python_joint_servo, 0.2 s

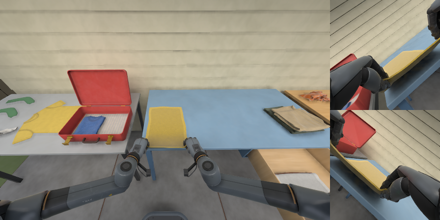R joints 17 64 -73 119 -45 -51 107, 467 -126 909, 48 10 -87, 85 17 49, 0, tips 14 38 125, 24 53 125, 6 52 127, -13 48 121. L joints 12 58 -68 118 -46 -52 103, 466 108 908, 49 -11 -87, -85 14 -50, 0, tips 17 -37 124, 24 -50 125, 6 -50 125, -13 -47 121. Torso joints 747. Base. Head 0 43. Camera 133 0 1507, 73 0 -68, 0 -100 0
right.servo_j([0.297, 1.123, -1.282, 2.081, -0.788, -0.897, 1.872])
right.gripper.move(0.000)
right.move_thumb(0.014, 0.038, 0.125)
right.move_index(0.024, 0.053, 0.125)
right.move_middle(0.006, 0.052, 0.127)
right.move_ring(-0.013, 0.048, 0.121)
left.servo_j([0.204, 1.018, -1.192, 2.062, -0.800, -0.900, 1.795])
left.gripper.move(0.000)
left.move_thumb(0.017, -0.037, 0.124)
left.move_index(0.024, -0.050, 0.125)
left.move_middle(0.006, -0.050, 0.125)
left.move_ring(-0.013, -0.047, 0.121)
torso.move(0.747)
base.move(0.000, 0.000, 0.000)
head.move(0.000, 0.750)

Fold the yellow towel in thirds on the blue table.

right.servo_j([0.361, 1.198, -1.278, 2.227, -0.501, -0.921, 1.703])
right.move_thumb(0.021, 0.072, 0.109)
right.move_index(0.023, 0.036, 0.117)
right.move_middle(0.006, 0.039, 0.119)
right.move_ring(-0.012, 0.048, 0.121)
left.servo_j([0.270, 1.077, -1.192, 2.210, -0.501, -0.962, 1.614])
left.move_thumb(0.021, -0.068, 0.110)
left.move_index(0.022, -0.031, 0.116)
left.move_middle(0.006, -0.039, 0.120)
left.move_ring(-0.013, -0.048, 0.121)
